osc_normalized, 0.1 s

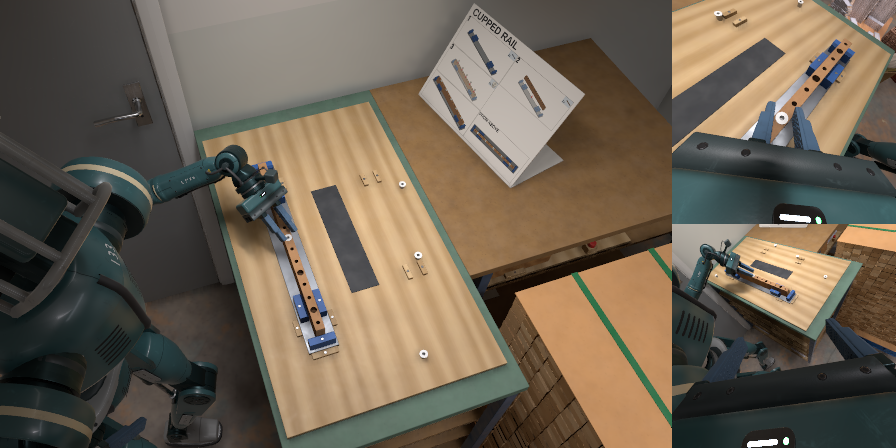R 274 -239 379, 35 71 -61, 89 -45 0, 110. L 373 330 92, 60 -49 -63, -63 -78 0, 25. Base. Camera 510 -458 1248, -2 58 -82, 100 3 0

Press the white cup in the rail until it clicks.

[0.000, 0.000, 0.000, 0.000, 0.000, 0.000, -1.00, 0.000, 0.000, 0.000, 0.000, 0.000, 0.000, 0.54, 0.000, 0.000, 0.000]
